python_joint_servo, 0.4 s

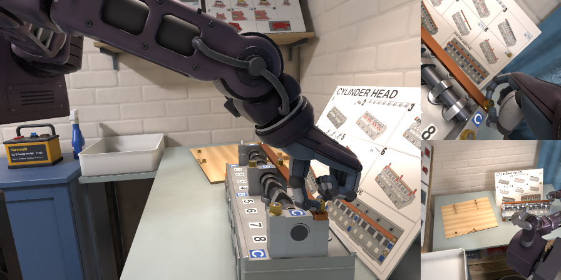R joints 77 126 -104 89 99 -29 -1, 158 -657 130, 0 0 -100, 77 -64 0, 0, tips 7 30 91, 22 47 92, 6 37 59, -8 34 53, -18 33 48. Torso joints 694. Base. Camera -168 -767 294, 73 65 -21, 65 -76 -5
arm.servo_j([1.347, 2.207, -1.821, 1.557, 1.731, -0.499, -0.012])
arm.gripper.move(0.000)
arm.move_thumb(0.007, 0.030, 0.091)
arm.move_index(0.022, 0.047, 0.092)
arm.move_middle(0.006, 0.037, 0.059)
arm.move_ring(-0.008, 0.034, 0.053)
arm.move_little(-0.018, 0.033, 0.048)
torso.move(0.694)
base.move(0.000, 0.000, 0.000)

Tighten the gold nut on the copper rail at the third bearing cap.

arm.servo_j([1.346, 2.207, -1.821, 1.558, 1.730, -0.499, -0.010])
arm.move_thumb(0.015, 0.034, 0.088)
arm.move_index(0.018, 0.042, 0.089)
arm.move_ring(-0.008, 0.034, 0.052)
